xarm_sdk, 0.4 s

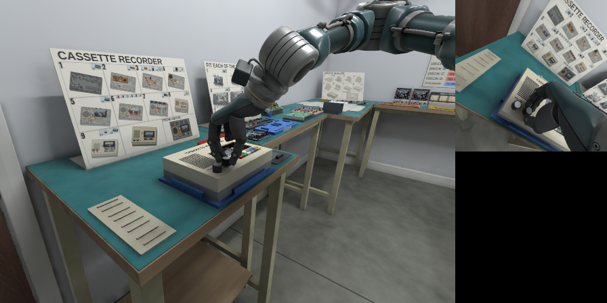R 469 -46 83, -1 1 -100, 100 8 -1, 12, tips 15 32 124, 23 61 125, 6 58 125, -10 43 56, -22 42 50. Base. Camera 180 279 253, 62 -70 -34, -74 -67 3
arm.set_servo_cartesian([469.0, -45.7, 82.8, -179.7, -0.4, 94.6])
arm.set_gripper_position(106)
arm.move_thumb(14.9, 32.4, 124.0)
arm.move_index(23.4, 60.9, 124.7)
arm.move_middle(6.3, 57.9, 125.1)
arm.move_ring(-10.1, 43.2, 55.8)
arm.move_little(-21.8, 42.0, 50.4)
base.move(0.0, 0.0, 0.0)

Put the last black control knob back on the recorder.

arm.set_servo_cartesian([468.5, -45.3, 75.9, -179.7, -0.4, 94.6])
arm.set_gripper_position(0)
arm.move_thumb(15.1, 45.4, 120.0)
arm.move_index(22.7, 56.5, 123.9)
arm.move_middle(6.0, 50.9, 122.1)
arm.move_ring(-10.2, 43.4, 55.7)
arm.move_little(-21.4, 42.0, 50.4)
base.move(0.0, -0.1, 0.0)
